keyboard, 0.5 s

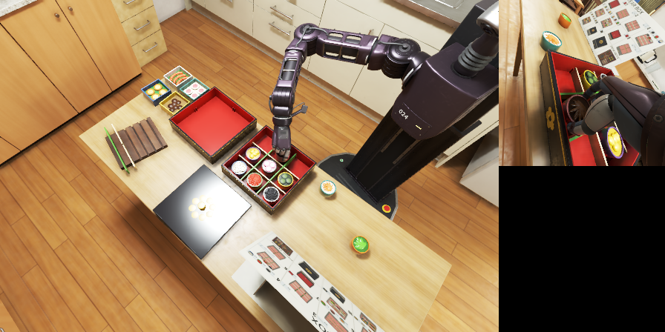R 136 827 489, 0 100 -1, 4 -1 -100, 32, tips 12 10 105, 13 70 105, 5 37 53, -9 36 47, -18 35 43. Base. Camera 879, 1 89 46, 100 -2 0

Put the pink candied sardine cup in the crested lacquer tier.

> f6 x15 thumb -1 -10 1 index -1 10 1
